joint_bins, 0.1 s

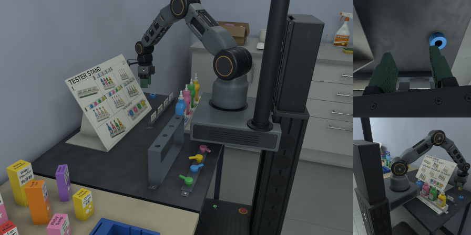R joints 31 47 88 0 45 -35, 499 -268 94, -1 0 -100, 8 -100 0, 49. Torso joints 545. Base. Camera 29 1121 609, 19 -88 -44, -97 -22 2

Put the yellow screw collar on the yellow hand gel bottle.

123 141 109 128 134 133 133 128 128 128 128
